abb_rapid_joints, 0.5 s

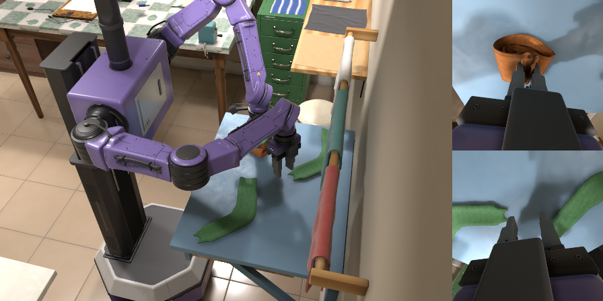R joints 95 16 82 78 -56 -103 133, 551 -27 881, 5 -4 -100, -62 -78 0, 40. L joints 133 19 29 116 -45 -47 61, 434 146 816, 0 0 -100, -17 -99 0, 15. Torso joints 681. Base. Camera 648 -963 1865, -21 69 -70, 97 26 -3
T_ROB_R: MoveAbsJ [94.8,15.9,82.3,78.4,-55.8,-103.3,132.8], vmax, fine, tool0;
T_ROB_R: g_MoveTo 40.2;
T_ROB_L: MoveAbsJ [133.3,18.9,28.7,115.7,-44.8,-47.2,60.5], vmax, fine, tool0;
T_ROB_L: g_MoveTo 14.6;
Set_torso [681.1];
Set_base [0.0,0.0,0.0];

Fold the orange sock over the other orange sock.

T_ROB_L: MoveAbsJ [133.0,16.3,30.3,115.3,-43.7,-46.8,62.2], vmax, fine, tool0;
T_ROB_L: g_MoveTo 25.9;
